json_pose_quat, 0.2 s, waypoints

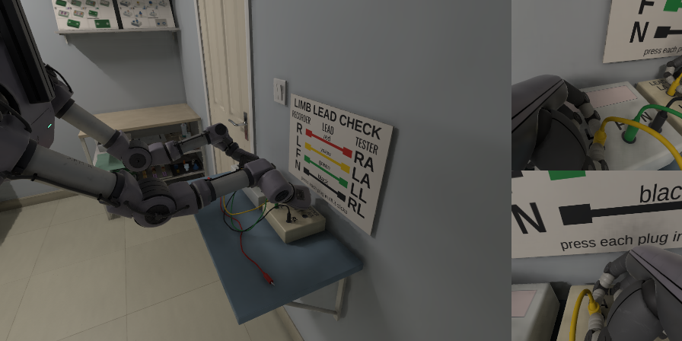R 714 -61 912, 11 64 -76, 97 -24 -6, 1, tips 15 34 108, 22 56 110, 5 46 62, -12 43 56, -28 40 51. L 652 129 920, -9 -64 -76, -99 11 3, 1, tips 15 -34 108, 22 -56 110, 5 -45 62, -12 -44 56, -28 -40 51. Base. Camera 289 -731 1435, 35 82 -46, 91 -41 -3
{"right": {"position": [0.714, -0.061, 0.912], "rotation": [0.236, -0.746, -0.570, -0.253], "gripper": 0.001, "thumb": [0.015, 0.034, 0.108], "index": [0.022, 0.056, 0.110], "middle": [0.005, 0.046, 0.062], "ring": [-0.012, 0.043, 0.056], "little": [-0.028, 0.040, 0.051]}, "left": {"position": [0.652, 0.129, 0.920], "rotation": [0.267, 0.630, -0.695, 0.220], "gripper": 0.001, "thumb": [0.015, -0.034, 0.108], "index": [0.022, -0.056, 0.110], "middle": [0.005, -0.045, 0.062], "ring": [-0.012, -0.044, 0.056], "little": [-0.028, -0.040, 0.051]}, "base": [0.000, 0.000, 0.000]}

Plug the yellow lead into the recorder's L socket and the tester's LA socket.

{"right": {"position": [0.715, -0.061, 0.911], "rotation": [0.235, -0.745, -0.570, -0.254], "gripper": 0.000, "thumb": [0.016, 0.040, 0.105], "index": [0.021, 0.050, 0.107]}, "left": {"position": [0.653, 0.129, 0.920], "rotation": [0.266, 0.630, -0.696, 0.221], "thumb": [0.016, -0.041, 0.105], "index": [0.021, -0.050, 0.106]}}
